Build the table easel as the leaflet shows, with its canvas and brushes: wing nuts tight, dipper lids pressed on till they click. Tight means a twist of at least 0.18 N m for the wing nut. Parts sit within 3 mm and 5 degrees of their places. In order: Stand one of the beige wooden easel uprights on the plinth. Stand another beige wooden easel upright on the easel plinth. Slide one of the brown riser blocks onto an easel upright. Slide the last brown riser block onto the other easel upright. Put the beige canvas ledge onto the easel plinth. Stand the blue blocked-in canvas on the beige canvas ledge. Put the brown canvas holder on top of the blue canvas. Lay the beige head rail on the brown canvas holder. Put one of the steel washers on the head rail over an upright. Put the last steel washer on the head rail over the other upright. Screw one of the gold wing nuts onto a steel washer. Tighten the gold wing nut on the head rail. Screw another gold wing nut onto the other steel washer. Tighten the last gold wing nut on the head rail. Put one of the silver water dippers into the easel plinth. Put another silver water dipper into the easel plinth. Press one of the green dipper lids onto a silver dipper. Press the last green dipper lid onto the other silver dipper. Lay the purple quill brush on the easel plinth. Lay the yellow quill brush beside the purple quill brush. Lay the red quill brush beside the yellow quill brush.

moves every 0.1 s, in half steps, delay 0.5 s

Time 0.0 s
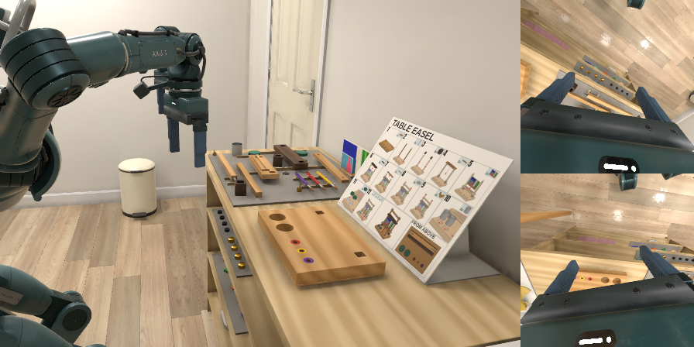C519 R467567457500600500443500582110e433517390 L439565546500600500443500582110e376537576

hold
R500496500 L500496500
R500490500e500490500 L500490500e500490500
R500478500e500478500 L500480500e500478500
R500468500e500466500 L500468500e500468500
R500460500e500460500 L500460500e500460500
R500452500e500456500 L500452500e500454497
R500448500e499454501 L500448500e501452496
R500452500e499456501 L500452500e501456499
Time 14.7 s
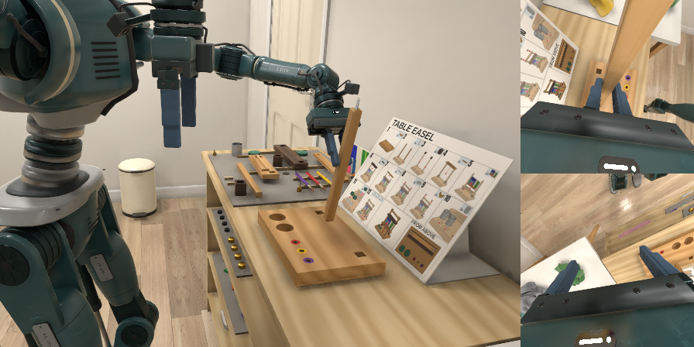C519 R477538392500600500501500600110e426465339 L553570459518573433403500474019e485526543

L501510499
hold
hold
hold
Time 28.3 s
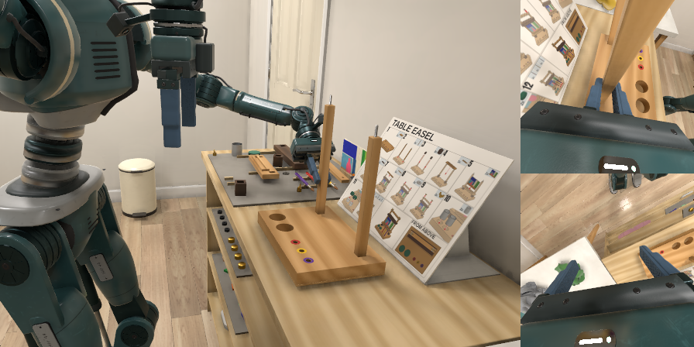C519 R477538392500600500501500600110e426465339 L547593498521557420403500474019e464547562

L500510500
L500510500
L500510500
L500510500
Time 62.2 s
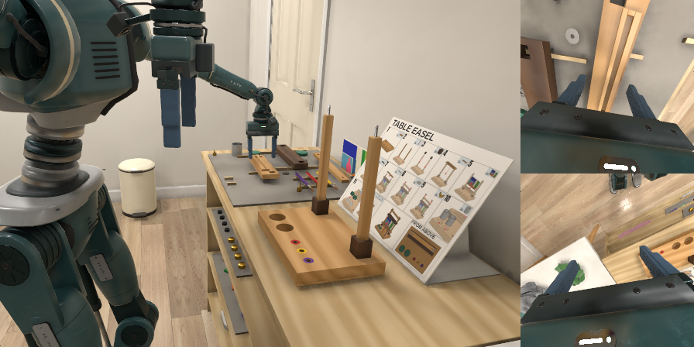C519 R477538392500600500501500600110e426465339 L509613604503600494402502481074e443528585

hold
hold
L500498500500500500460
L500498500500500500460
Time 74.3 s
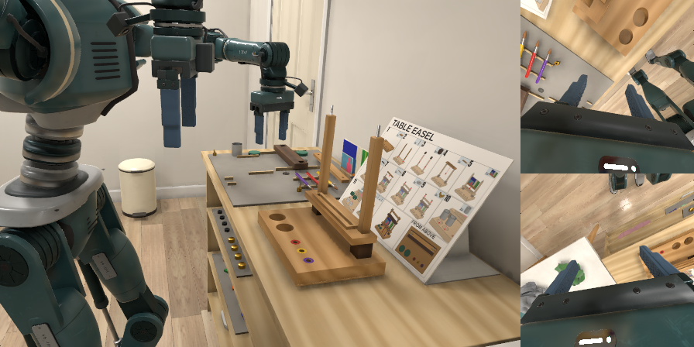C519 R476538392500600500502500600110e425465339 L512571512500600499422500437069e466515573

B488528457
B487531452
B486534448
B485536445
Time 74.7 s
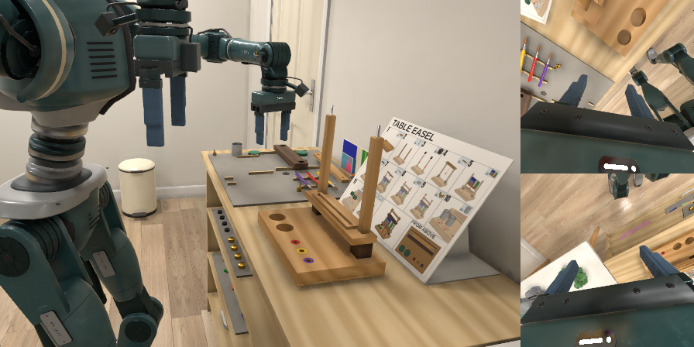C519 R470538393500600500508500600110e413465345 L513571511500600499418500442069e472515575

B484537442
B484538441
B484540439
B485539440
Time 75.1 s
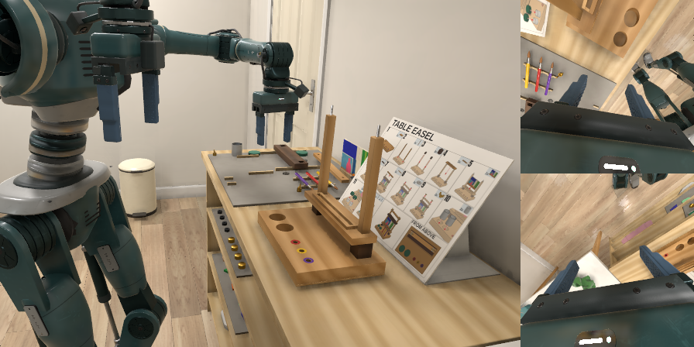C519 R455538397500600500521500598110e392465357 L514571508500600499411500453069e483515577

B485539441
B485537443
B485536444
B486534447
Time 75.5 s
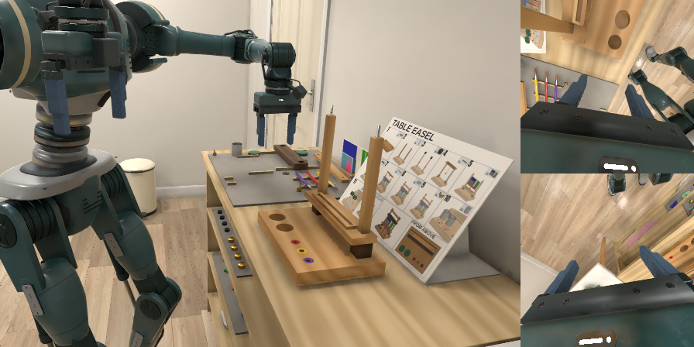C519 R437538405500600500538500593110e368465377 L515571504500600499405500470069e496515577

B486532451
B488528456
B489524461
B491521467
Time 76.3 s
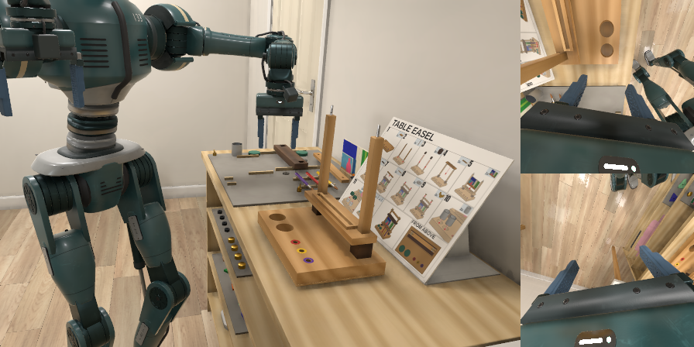C519 R410538427500600500565500576110e336465421 L515571497500600499400500501069e519515572

hold
hold
hold
hold
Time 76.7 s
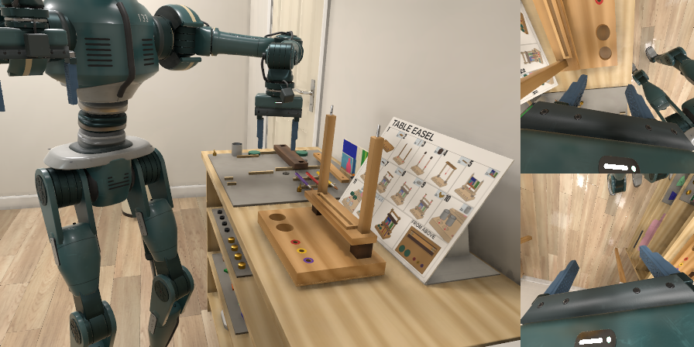C519 R405538434500600500571500571110e331465432 L515571496500600499400500509069e524515571

L514498520500498500500
L529498544500494500500
L545496570500492500500
L555494586500490500500
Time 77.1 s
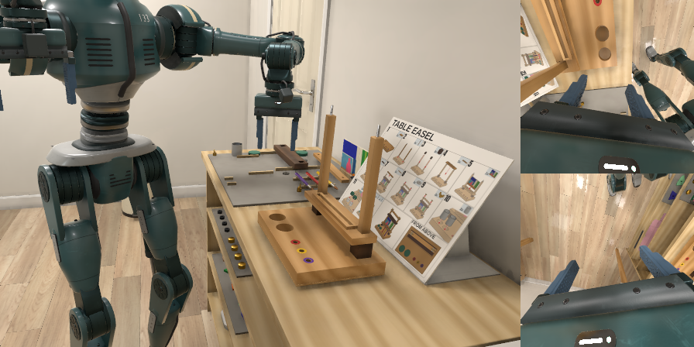C519 R404538434500600500571500570110e331465432 L514571495500600499400500509069e524515570

L562496590500488500500
L566500586500490500500
L572506581500490500500
L579512577501490501500
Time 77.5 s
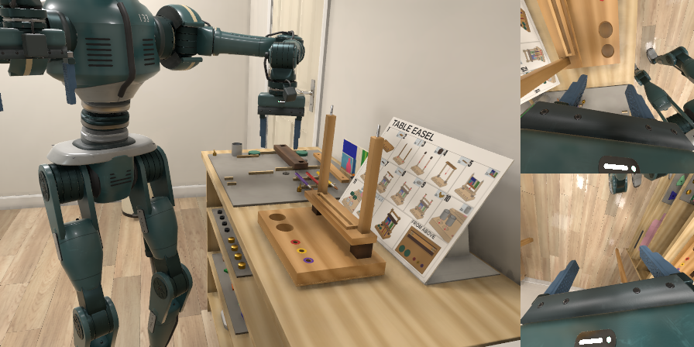C519 R404538434500600500571500570110e331465432 L520571504500600499400500506069e523515580

L583516572501490501500
L585516568500490500500
L582516571500490497500
L579516577501490499500
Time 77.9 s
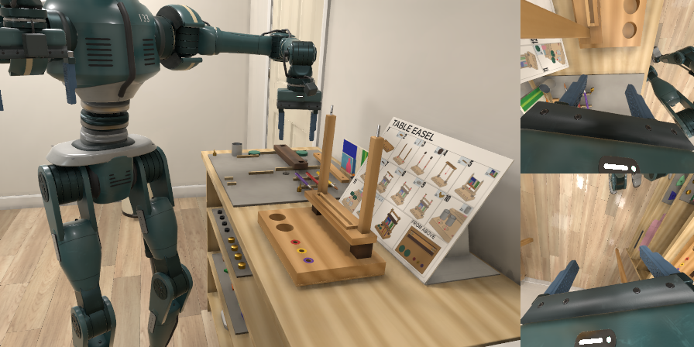C519 R404538434500600500571500570110e331465432 L532570520500600499400500499069e518514597

L576514579500490500500
L572512583500492500500
L568510588501492499500
L565510590500492497500
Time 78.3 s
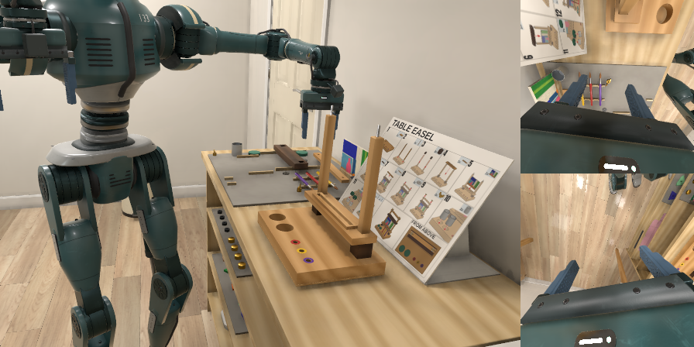C519 R404538434500600500571500570110e331465432 L550574536499600499400499491069e515513604

L560510592500492497500
L558510592500492500500
L553516585500492500500e510498490
L548522576501492499500
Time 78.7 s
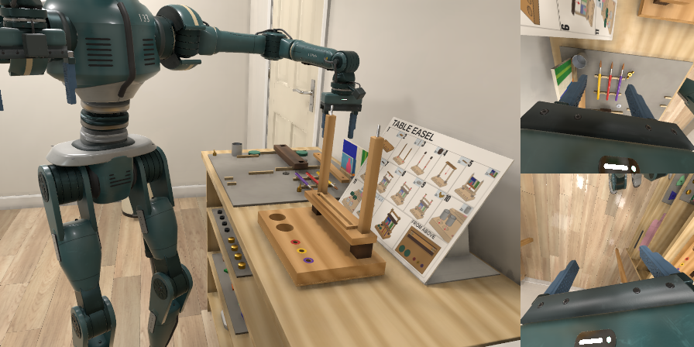C519 R404538434500600500571500570110e331465432 L568577556499600499401499484069e513513607

L533522549501494499500
L514524523
L504516507
hold
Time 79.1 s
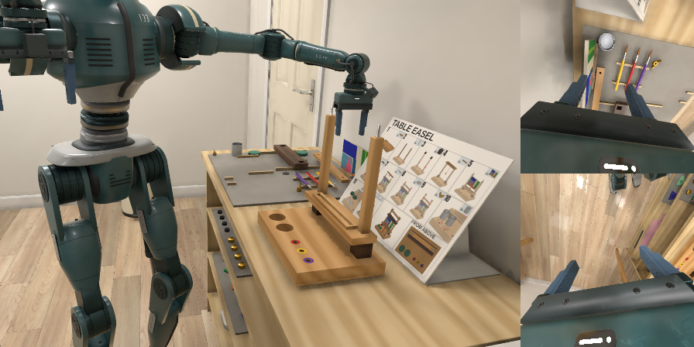C519 R404538434500600500571500570110e331465432 L579579573499600498402499479069e513514607

hold
hold
hold
L501516499500498500460
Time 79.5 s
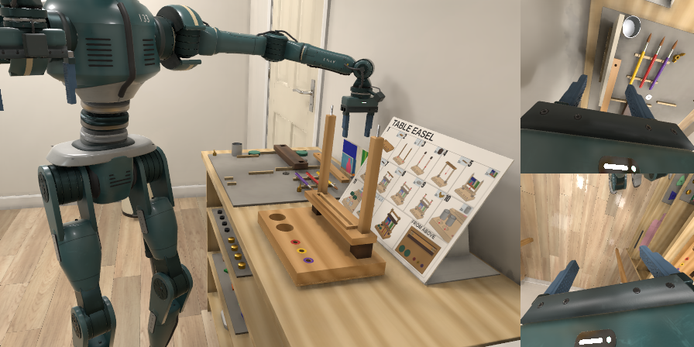C519 R404538434500600500571500570110e331465432 L585584582499600499403499475069e515515604

L500532497500498500460
L500542497500500500461
L500542500
L500536500
L499526499
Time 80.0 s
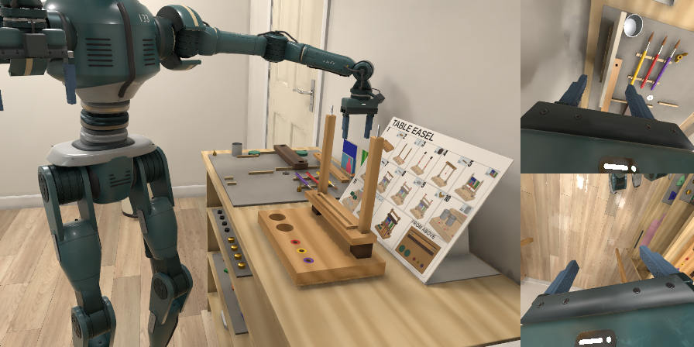C519 R404538434500600500571500570110e331465432 L585584582500600499403499475069e515515604

L500512500
hold
hold
hold
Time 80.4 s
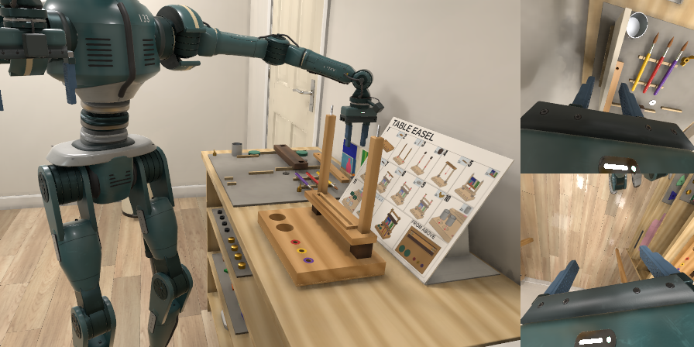C519 R404538434500600500571500570110e331465432 L585594582500600499403499475031e516518602

L500500500501500499472
hold
hold
hold
hold
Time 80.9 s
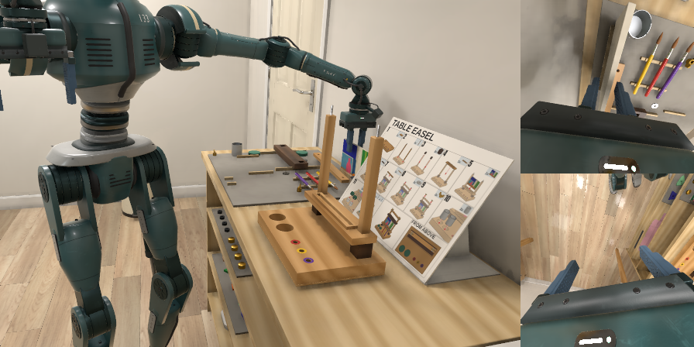C519 R404538434500600500571500570110e331465432 L585596582500600499403500475028e516518601

hold
L500492500
L500482500
L500466500
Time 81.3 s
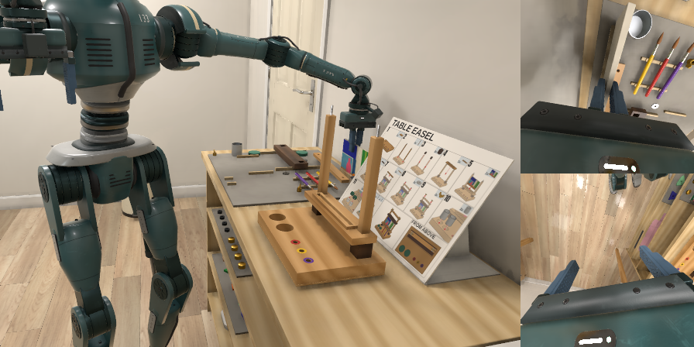C519 R404538434500600500571500570110e331465432 L585596582500600500403500475008e516518602

L500454500
L494446494
L485444487
L468444472
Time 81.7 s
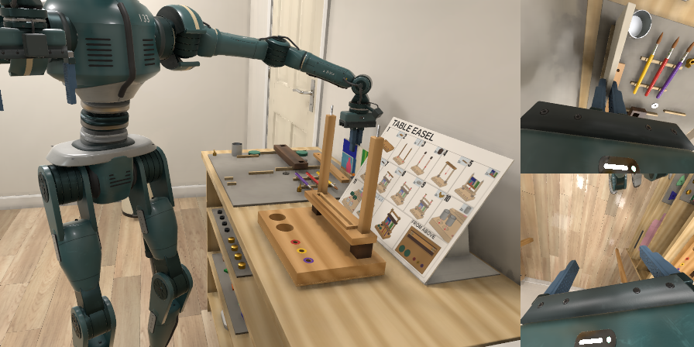C519 R404538434500600500571500570110e331465432 L585594582500600500403500475007e516518602

L446446455
L429454441
L421464435
L418474432
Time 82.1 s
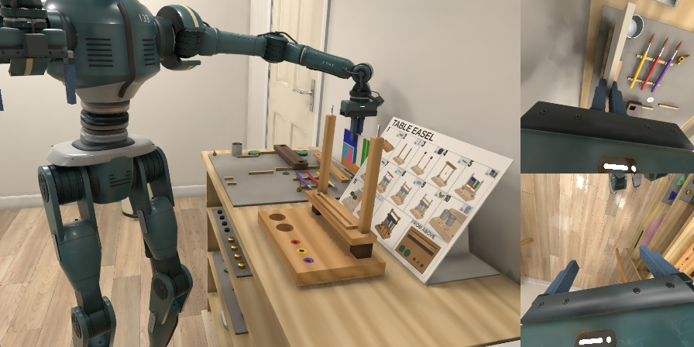C519 R404538434500600500571500570110e331465432 L584583581501600500403500475007e514514606

L417480430
L417482428
L417484425500498503500
L420484422
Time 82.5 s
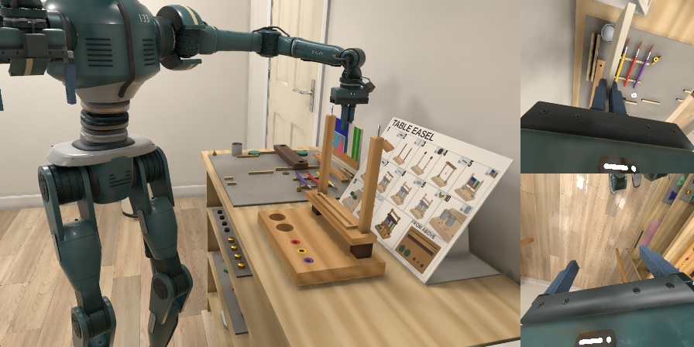C519 R404538434500600500571500570110e331465432 L568572567501600500403501475007e509511614

L424484418
L428484414
L434484411e532500453
L440484408e537498440
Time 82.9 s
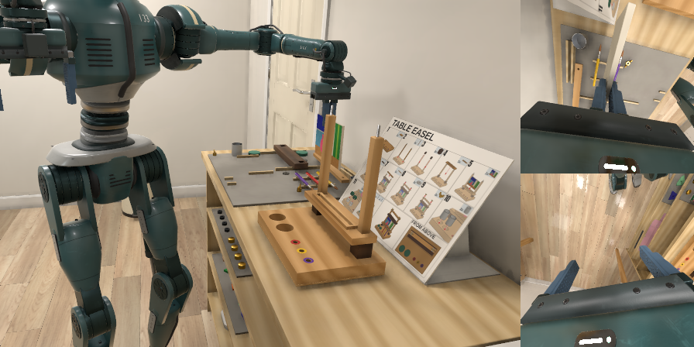C519 R404538434500600500571500570110e331465432 L552569554501600500403501474007e508511615

L447484404e540500426
L455484401e538502416
L465484395
L481486394
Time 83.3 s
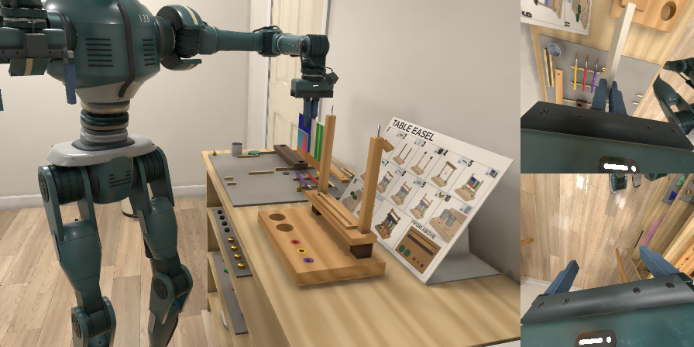C519 R404538434500600500571500570110e331465432 L535565534500600500403500474007e513511607

L498488391
L519492396
L542496402
L561502411
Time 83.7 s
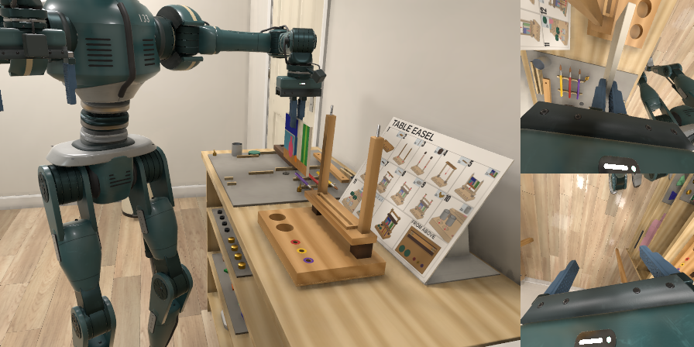C519 R404538434500600500571500570110e331465432 L527562515500600501403500474007e521512589

L575508419
L575518434
L562530449
L543540467
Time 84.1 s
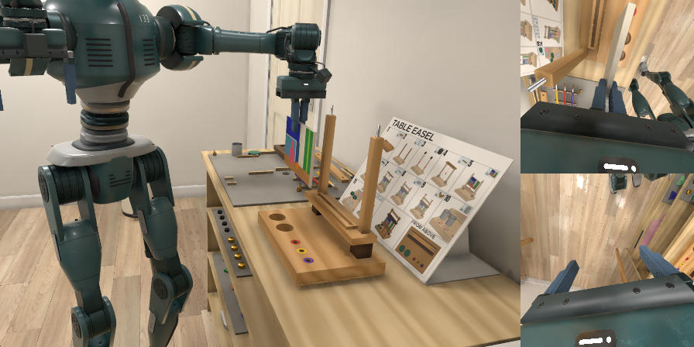C519 R404538434500600500571500570110e331465432 L532560490499600501403499474007e525512567

L523542483
L511532495
L506514500
L501504501
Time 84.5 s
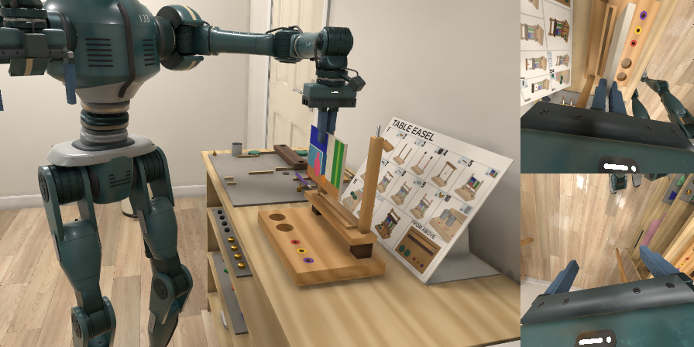C519 R404538434500600500571500570110e331465432 L544564477499600501403499474007e522513549

hold
hold
L501502501
L503504500
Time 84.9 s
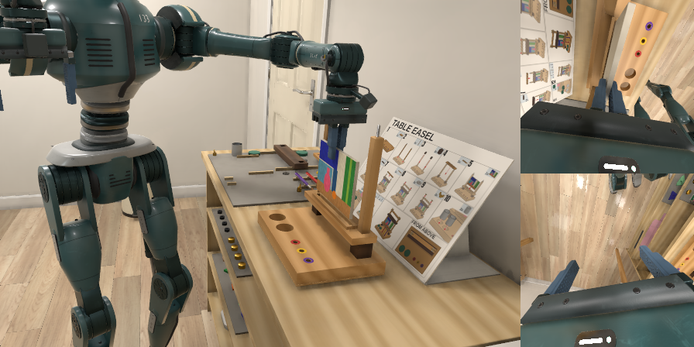C519 R404538434500600500571500570110e331465432 L547570475500600500403500474007e521515545

L503508500
L501508499
L501508499
L500508500
L500510500
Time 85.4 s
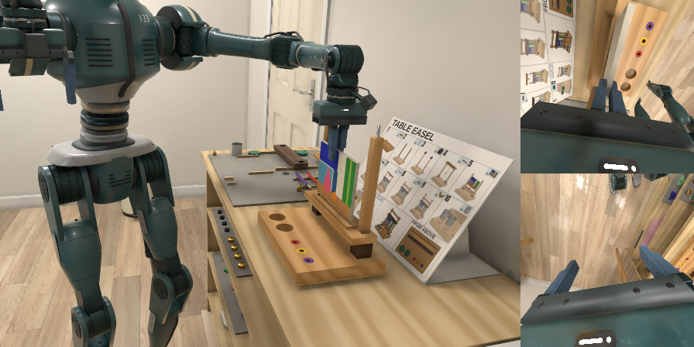C519 R404538434500600500571500570110e331465432 L548571475500600500403500474007e521516545

L500508500
L500508500
L500508500
L500508500
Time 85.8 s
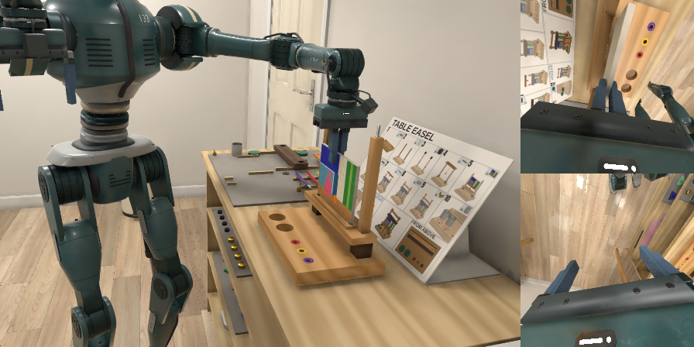C519 R404538434500600500571500570110e331465432 L548573475499600500403500474007e521516545

hold
hold
hold
L501502501500500500515
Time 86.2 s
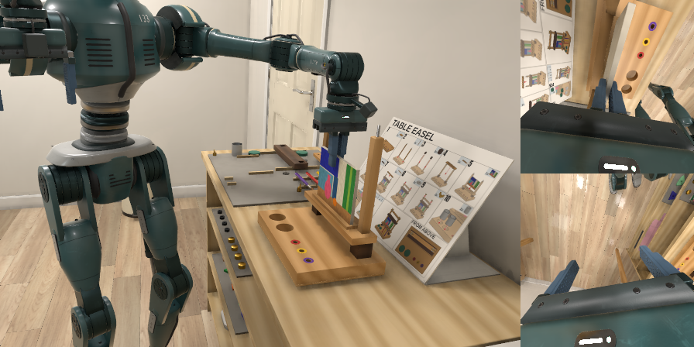C519 R404538434500600500571500570110e331465432 L548575475500600500403500474007e521517545

L501502501500500500506
hold
hold
hold
hold
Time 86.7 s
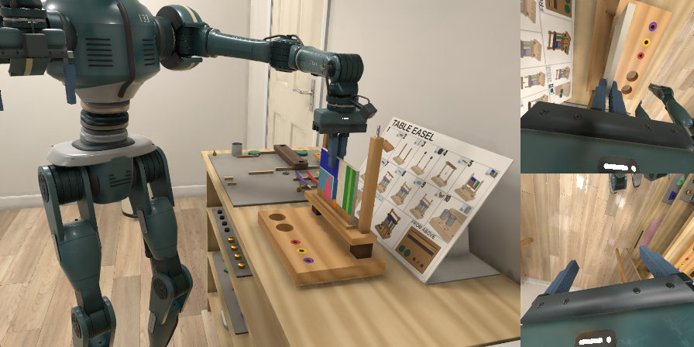C519 R404538434500600500571500570110e331465432 L548575475500600500403500474009e521518545

L500500500500500500540
L499500499500500500540
L499500499500500500540
L500500500500500500540
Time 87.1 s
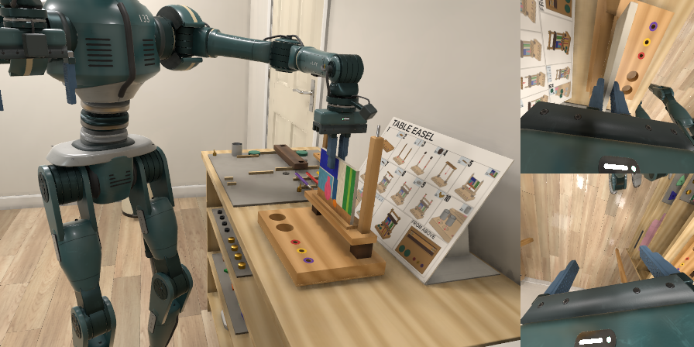C519 R404538434500600500571500570110e331465432 L548575475500600500403500474013e521518545

L501500501500500500532
hold
L500500500
hold
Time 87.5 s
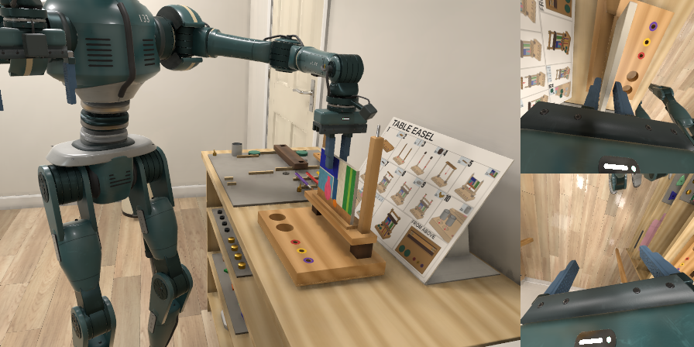C519 R404538434500600500571500570110e331465432 L548575475500600500403500474032e521518545

L500492500
L500480500
L500466500
L500456500
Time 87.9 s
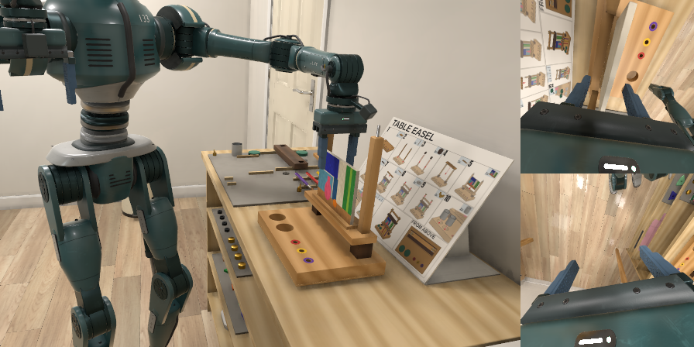C519 R404538434500600500571500570110e331465432 L548575475500600500403500474068e521518545

L494454503
L481460510500502500500
L461468523500504500500
L434476538500504500500
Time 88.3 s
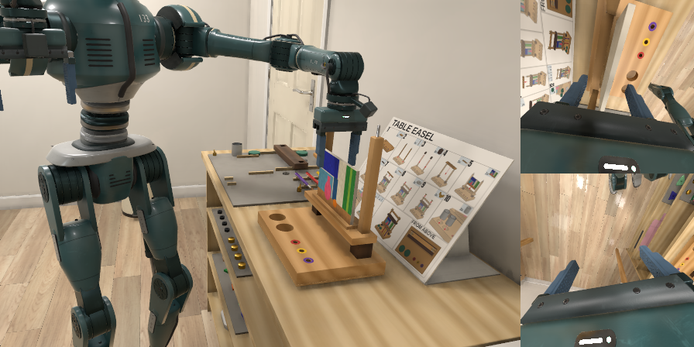C519 R404538434500600500571500570110e331465432 L548573475500600500403500474068e521516545

L421484551501506501500e511490567
L420492558501506501500
L432500565501506501500
L452508574501506501500
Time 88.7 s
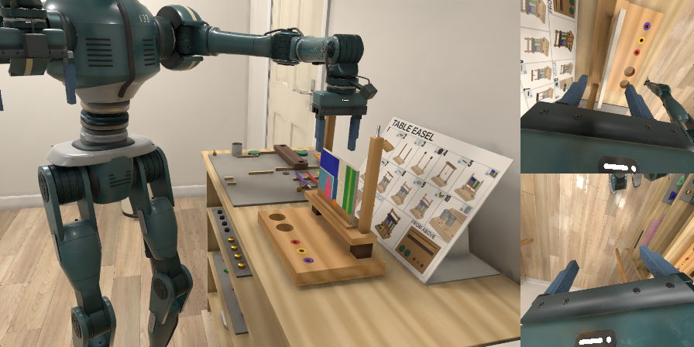C519 R404538434500600500571500570110e331465432 L545563476500600499403500475068e523512550

L476516584501506501500
L497526595501506501500
L510526588501506501500
L514522567500506500500
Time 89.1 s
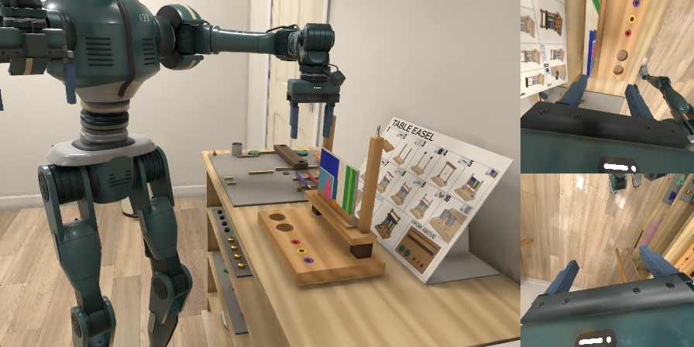C519 R404538434500600500571500570110e331465432 L528560489500600500402500480068e525511564

L513514540
hold
L501502504501500501500
hold
